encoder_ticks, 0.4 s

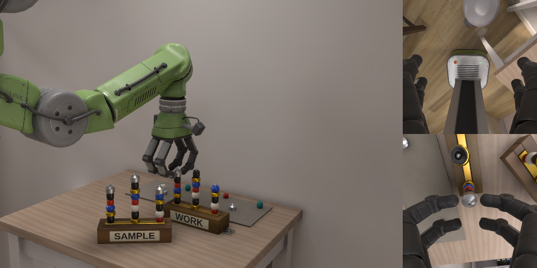R joints 51 -25 78 58 123 145 -59, 320 -495 920, 0 1 -100, -64 76 1, 26, tips 18 -21 131, 18 21 131, -18 20 130, -18 -20 130. L joints -29 -13 89 36 119 148 -122, 459 -10 987, 0 0 -100, 0 -100 0, 126, tips 18 74 147, 18 -74 147, -18 -74 147, -18 74 147. Torso joints 736. Base. Camera -658 -377 1253, 96 -18 -23, -18 -98 3
2631,1759,2941,2706,3445,3692,1380,26,18,-21,131,18,21,131,-18,20,130,-18,-20,130,1722,1906,3061,2462,3407,3738,661,126,18,74,147,18,-74,147,-18,-74,147,-18,74,147,736,0,0,2048

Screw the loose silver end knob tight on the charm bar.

2643,1677,3033,2671,3488,3633,852,19,18,-15,131,18,16,131,-18,15,130,-18,-16,131,1722,1907,3062,2459,3405,3739,660,126,18,74,147,18,-74,147,-18,-74,147,-18,74,147,735,0,0,2048
